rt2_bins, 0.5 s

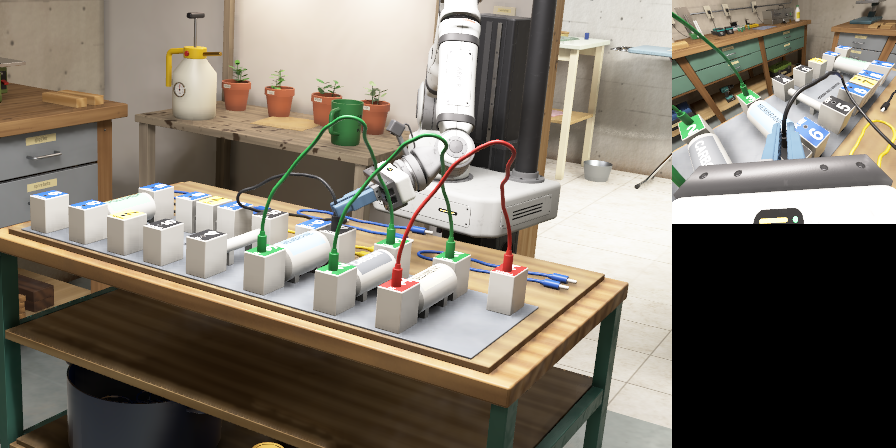R 635 204 983, 78 -47 -41, -51 -86 0, 7. Base. Camera 1876 1263 1424, -73 -63 -28, -66 75 6

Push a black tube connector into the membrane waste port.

0 128 128 129 128 128 128 189 128 128 128
